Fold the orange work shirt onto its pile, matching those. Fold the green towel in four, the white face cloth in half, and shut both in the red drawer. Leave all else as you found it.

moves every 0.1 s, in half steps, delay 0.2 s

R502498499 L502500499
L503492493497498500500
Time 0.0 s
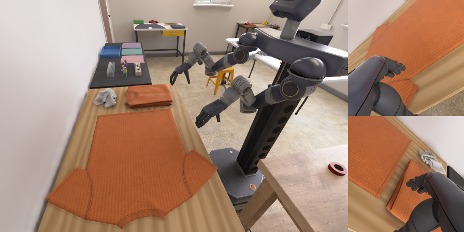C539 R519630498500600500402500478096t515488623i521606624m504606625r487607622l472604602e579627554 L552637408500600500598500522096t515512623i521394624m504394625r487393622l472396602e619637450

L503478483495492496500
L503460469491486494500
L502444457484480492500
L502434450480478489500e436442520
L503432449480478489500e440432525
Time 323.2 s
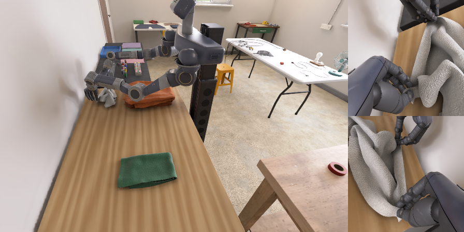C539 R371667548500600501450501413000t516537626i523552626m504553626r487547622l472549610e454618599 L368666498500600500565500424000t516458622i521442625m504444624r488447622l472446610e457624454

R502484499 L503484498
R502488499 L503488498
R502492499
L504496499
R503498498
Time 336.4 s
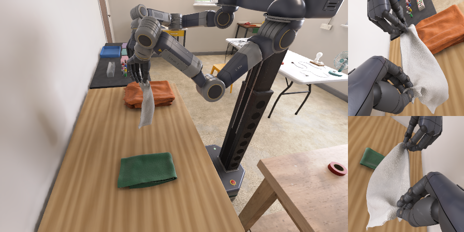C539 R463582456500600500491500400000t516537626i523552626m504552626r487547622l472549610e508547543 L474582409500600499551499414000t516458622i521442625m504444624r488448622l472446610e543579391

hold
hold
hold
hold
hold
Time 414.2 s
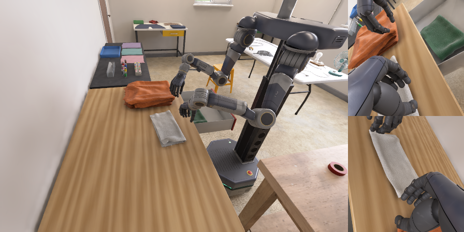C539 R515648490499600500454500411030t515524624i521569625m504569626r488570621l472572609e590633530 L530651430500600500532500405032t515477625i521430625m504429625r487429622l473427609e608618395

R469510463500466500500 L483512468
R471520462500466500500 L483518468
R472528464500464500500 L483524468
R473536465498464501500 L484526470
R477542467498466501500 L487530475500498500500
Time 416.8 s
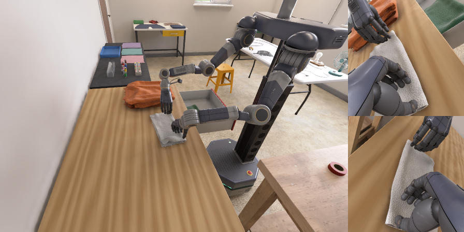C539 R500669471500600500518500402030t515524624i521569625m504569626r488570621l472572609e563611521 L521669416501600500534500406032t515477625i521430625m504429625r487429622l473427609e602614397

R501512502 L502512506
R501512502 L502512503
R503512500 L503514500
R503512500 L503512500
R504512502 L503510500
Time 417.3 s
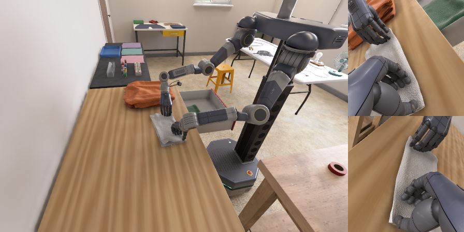C539 R499673471500600500518500402030t515524624i521569625m504569626r488570621l472572609e562610521 L521673417501600500534500406032t515477625i521430625m504429625r487429622l473427609e602615398

R504510502 L503510500
Lt500500499
Ri500501501 Li501500500
Rt499500500 Lm500500501
Rt499504500i500497500m500496500r500496500l500496500 L503508500t500496500i500504500m500504500r500505500l500504500
Rt499505500i500494500m500495500l500495500 L502508503l500505500
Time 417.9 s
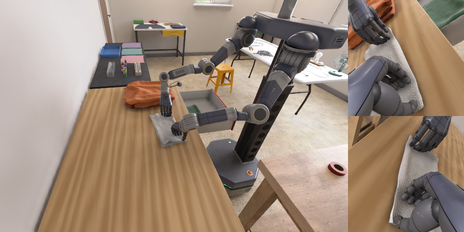C539 R499673471500600500518500402030t516524624i521569626m504569625r488570621l472572609e561609520 L521674417500600500534500406032t515477624i521430625m504430625r487429622l473427609e601615399

R504510499m500495500r500496500l500495500 Li500505500m500505500r500506500l500505500
Rt500505500i500495500m500495500r500496500l500495500 Lt500496500i500505500m500504500r500506500l500505500
Rt500505500i500494500m500495500r500496500l500495500 L503508500t500496500i500505500m500504500r500506500l500505500
R506508501i500493500m500495500r500496500l500495500 L502508503t500496500i500506500m500505500r501506500l500505500
R506510501t500506500i500492500m500494500r500496500l500494500 Lt500495500i500507499r501506500l500504500
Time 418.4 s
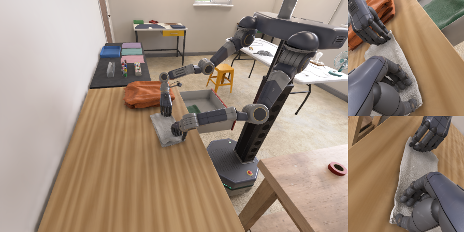C539 R499674470500600500518500402021t515528625i521564626m504564626r488564621l472565609e561609520 L520674417500600500534500406025t515474624i521434626m504434625r487437622l473434609e601615399

R506510501t500506500i500491499m500494500r500496500l500494500 Lt500494500i500507499m500505500r500506500l500504500
R504510502t500507499i500496498m500494499r500496500l500494500 L503508500t500494500i500507500m500505500r500506499l500504500
R504510502t500508499m500493499r500495500l501494500 Lt500493500m500505500r500506499l500504500
R504510502t500504499i500498499m500493499r500495500l501494500 L503510500t500493499i500507499m500506499r500506500l500504500
R504510502t500503499m500498499r500494500l500496500 L503510500t500492499i500509498m500506499r500505500l500505500
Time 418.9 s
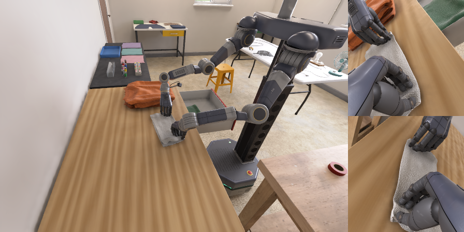C539 R499673469500600499518499402010t515533625i521559626m504557626r488557621l472555609e561608520 L520673418500600500533500406015t515470625i521441627m504439626r488447622l472441609e601615399

R504510502t501511497i500493499m500496498r500495500l500499500 L503510500t500492499i500509498m500506499r500505500l500505500
Rt502520494i499489497m500494497r500496500 Lt500497499i500507499m500504499l500505500
Rt503524491i499487495m500493497 Li500506499m500500499l500505500
Ri499487495m500492497l500499500 Lt501489497i499505498m500503499r500500499l500502500
Rt502521492r500499500 Lt502481494i499508496m500505498
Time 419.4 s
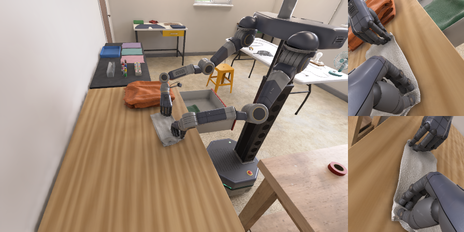C539 R500674469500600499518499402003t515539624i521557626m504556626r488550622l472552610e561608520 L520673419500600500533500406007t515467625i522448626m504442625r487451622l472449609e600615399

Rm501492497 Lt502474491i498512495m501507498
Ri499487495r500499500 Lm501507497
R505508504r500499500 L504506499
R505500504i499486495l500499500 L504500499i499514494r501502500l500501500
R505488504 L503488498m500506498e503494490
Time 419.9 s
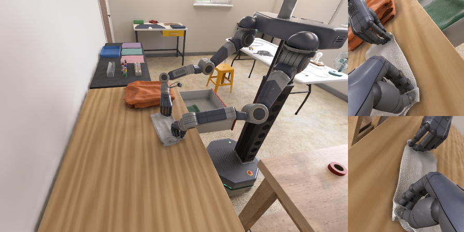C539 R500673469500600499518499402002t515539624i521557626m504556626r488549622l472551610e561608520 L520673419500600500533500406002t515463624i520446626m504445625r487450622l472449609e600615399

R505470504 L503470498
R505454504t502521491m500491496r500499500 L504452499498498501500
R505446504 L506446501
R505448504 L507446500500500500500t503478491
R505448504 L506448501
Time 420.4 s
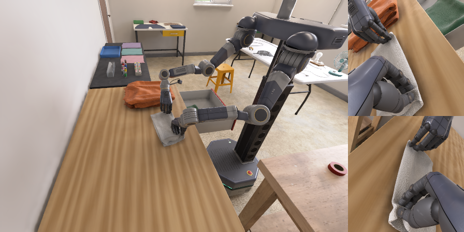C539 R500665469500600500518500402002t515539624i521557626m503555626r488548622l472550610e563611520 L520665419500600500534500406002t515462624i520446626m504445625r488452622l472450609e602614396

R505448504 L504448502
R505448504 L506448501
R508448504 L508448501
R513450505 L512450504
R517452507 L513452505500502500500e498486487
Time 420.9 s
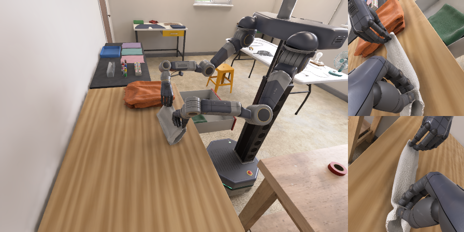C539 R501652469500600500518500402001t515539624i521557626m503555626r488548622l472550610e563611521 L521652419500600500534500406002t515462624i520446626m504445625r488452622l472450609e602612394

R521454509 L517454507
R526458513500502500500 L521458509500502500500
R536468516 L528468512500504500500
R543476519502502499500 L532476514500506500500
R547484521502502499500 L534484517499506498500
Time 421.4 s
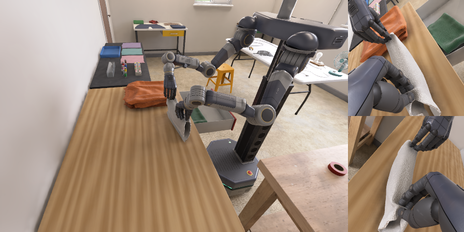C539 R506640471499600500517500402001t515539624i521557626m503555626r488548622l472550610e565613521 L525640420500600500532500405002t515462624i520446626m504445625r488452622l472450609e603610391

R546490524500502500500 L535490519499506498500
R546494524499502498500 L535492519500506500500
R546494524 L535494519500504500500
R540496518500502500500 L530496515500504500500
R532498514 L524498513
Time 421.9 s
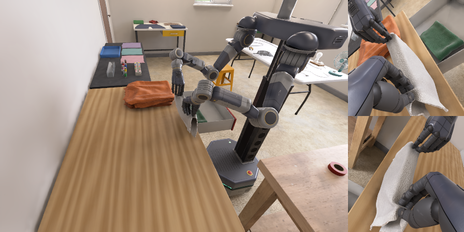C539 R519637477500600500515500401001t515539624i521557626m503555626r488548622l472550610e574623525 L535637425500600500527500404002t515462624i520446626m504445625r488452622l472450609e609614391

R522500511 L517500510
R514500510502500499500 L511500505499502498500
L507498503
R504500502
hold
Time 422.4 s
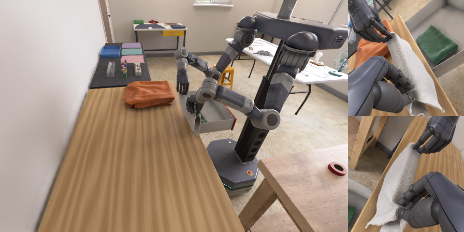C539 R525637480500600500515500401001t515539624i521557626m503555626r488548622l472550610e578626526 L539636427500600499525499403002t515462624i520446626m504445625r488452622l472450609e611616391

hold
R501498502
hold
hold
hold
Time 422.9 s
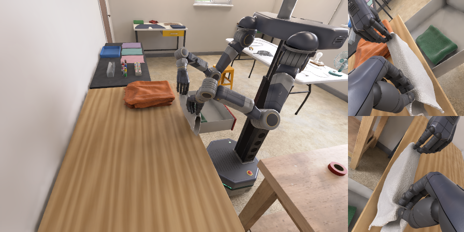C539 R525637480500600500515500401001t515539624i521557626m503555626r488548622l472550610e578626526 L539636427500600500525499403002t515462624i520446626m504445625r488452622l472450609e611616391

hold
hold
hold
hold
hold
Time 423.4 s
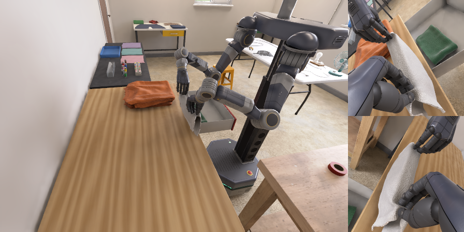C539 R525637480500600500515500401001t515539624i521557626m503555626r488548622l472550610e578626526 L539636427500600500525499403002t515462624i520446626m504445625r488452622l472450609e611616391

hold
hold
hold
hold
hold
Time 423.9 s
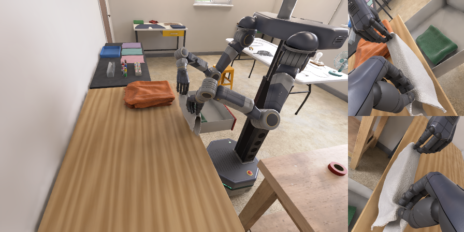C539 R525637480500600500515500401001t515539624i521557626m503555626r488548622l472550610e578626526 L539636427500600500525499403002t515462624i520446626m504445625r488452622l472450609e611616391

hold
hold
hold
hold
hold
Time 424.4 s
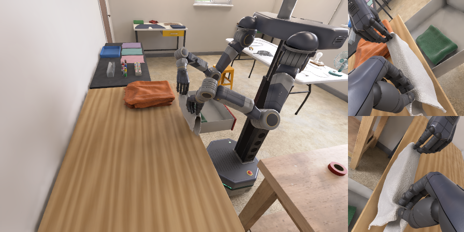C539 R525637480500600500515500401001t515539624i521557626m503555626r488548622l472550610e578626526 L539636427500600500525499403002t515462624i520446626m504445625r488452622l472450609e611616391

hold
hold
hold
hold
hold
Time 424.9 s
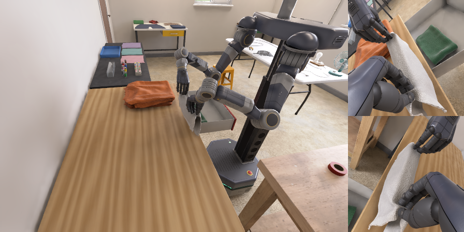C539 R525637480500600500515500401001t515539624i521557626m503555626r488548622l472550610e578626526 L539636427500600500525499403002t515462624i520446626m504445625r488452622l472450609e611616391

hold
hold
hold
hold
hold
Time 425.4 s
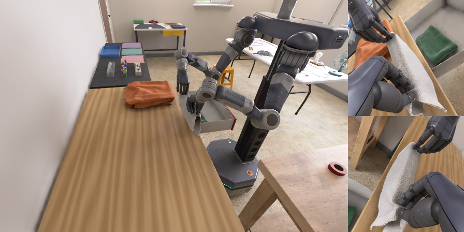C539 R525637480500600500515500401001t515539624i521557626m503555626r488548622l472550610e578626526 L539636427500600500525499403002t515462624i520446626m504445625r488452622l472450609e611616391

hold
hold
hold
hold
B498498500
B491492500
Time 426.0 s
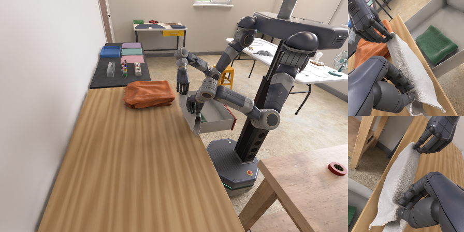C539 R525637480500600500515500401001t515539624i521557626m503555626r488548622l472550610e578626526 L539636427500600500525499403002t515462624i520446626m504445625r488452622l472450609e611616391

B480483499
B469474498
B461467498
B457463498
B455461498
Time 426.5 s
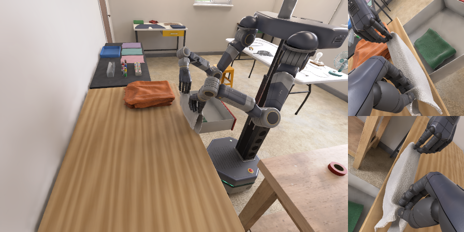C539 R530637487500600501514501401001t515539624i521557626m503555626r488548622l472550610e584626535 L544637435501600500525500403002t515462624i520446626m504445625r488452622l472450609e617616400

B456463498
B461467498
B468473498
B477480499
B488489500
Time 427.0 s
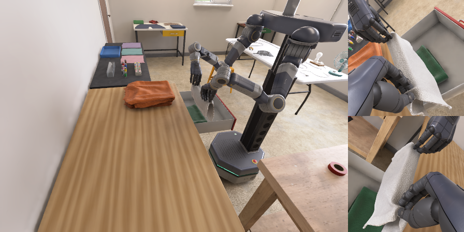C539 R550636514500600500514500401001t515539624i521557626m503555626r488548622l472550610e603626560 L563636462500600499524499403002t515462624i520446626m504445625r488452622l472450609e634616425

L498502494
hold
hold
hold
hold
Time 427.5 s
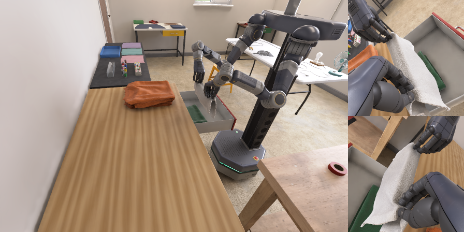C539 R553637520500600500513500401001t515539624i521557626m503555626r488548622l472550610e607626566 L567637468501600500524499403002t515462624i520446626m504445625r488452622l472450609e639616431

hold
hold
hold
hold
hold
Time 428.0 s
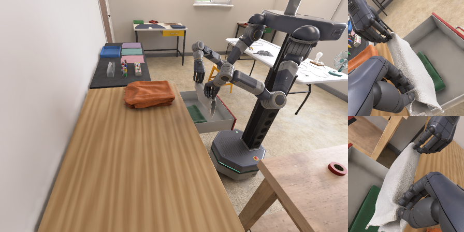C539 R554636521500600500513500401001t515539624i521557626m503555626r488548622l472550610e608626567 L568636469500600499524499403002t515462624i520446626m504445625r488452622l472450609e639616432

hold
hold
hold
hold
hold
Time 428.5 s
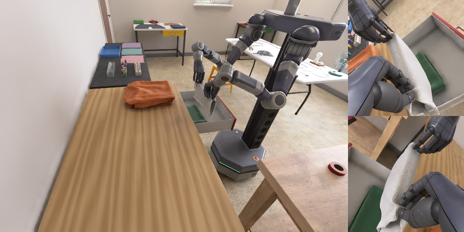C539 R554637521500600500513500401001t515539624i521557626m503555626r488548622l472550610e608626567 L568636468500600500524499403002t515462624i520446626m504445625r488452622l472450609e639616432

hold
hold
hold
hold
hold
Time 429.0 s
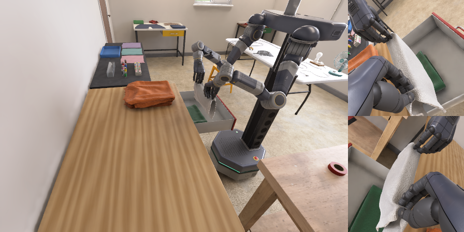C539 R554637521500600500513500401001t515539624i521557626m503555626r488548622l472550610e608626567 L568637468500600500524499403002t515462624i520446626m504445625r488452622l472450609e639616432

hold
hold
hold
hold
hold
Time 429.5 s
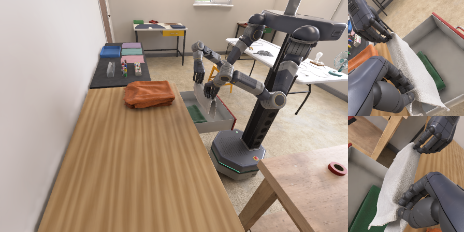C539 R554637521500600500513500401001t515539624i521557626m503555626r488548622l472550610e608626567 L568637468500600500524499403002t515462624i520446626m504445625r488452622l472450609e639616432

hold
hold
hold
hold
hold
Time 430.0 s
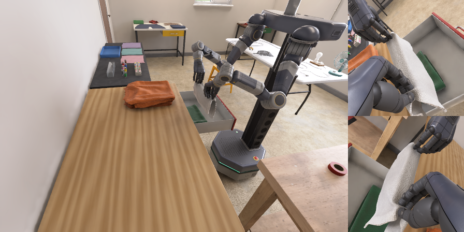C539 R554637521500600500513500401001t515539624i521557626m503555626r488548622l472550610e608626567 L568637468500600500524499403002t515462624i520446626m504445625r488452622l472450609e639616432

hold
hold
hold
hold
hold
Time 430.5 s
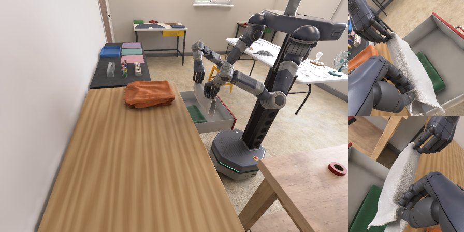C539 R554637521500600500513500401001t515539624i521557626m503555626r488548622l472550610e608626567 L568637468500600500524499403002t515462624i520446626m504445625r488452622l472450609e639616432

hold
hold
hold
hold
hold
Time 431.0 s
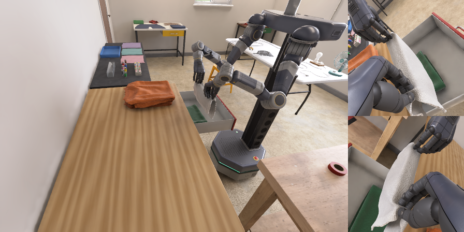C539 R554637521500600500513500401001t515539624i521557626m503555626r488548622l472550610e608626567 L568637468500600500524499403002t515462624i520446626m504445625r488452622l472450609e639616432

hold
hold
hold
hold
hold
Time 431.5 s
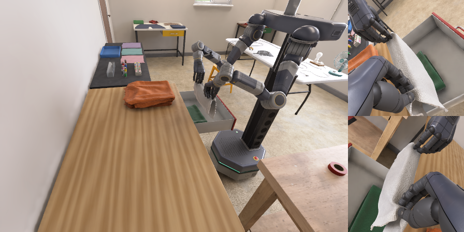C539 R554637521500600500513500401001t515539624i521557626m503555626r488548622l472550610e608626567 L568637468500600500524499403002t515462624i520446626m504445625r488452622l472450609e639616432

hold
hold
hold
hold
R501500509 L501500509
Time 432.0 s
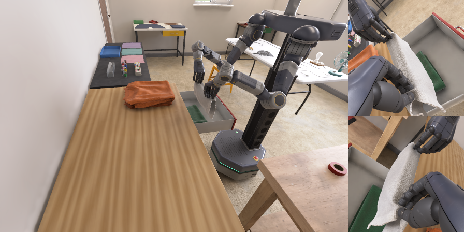C539 R554637521500600500513500401001t515539624i521557626m503555626r488548622l472550610e608626567 L568637468500600500524499403002t515462624i520446626m504445625r488452622l472450609e639616432

R501504519 L498504518
R499508533 L496508530
R497510541 L495510538
R497512544500498500500 L496512542500502500500
R498514543 L496514542
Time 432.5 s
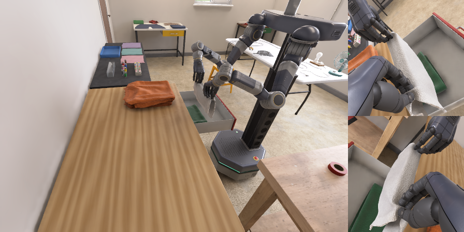C539 R554638526500600500513500401001t515539624i521557626m503555626r488548622l472550610e608627569 L567638473501600500524499403002t515462624i520446626m504445625r488452622l472450609e638617434

R499516540 L496516539
R499518540 L496518537501500502500
R500520539500498500500 L498520536
R501524536 L498524536
R502530530 L499530530498502501500
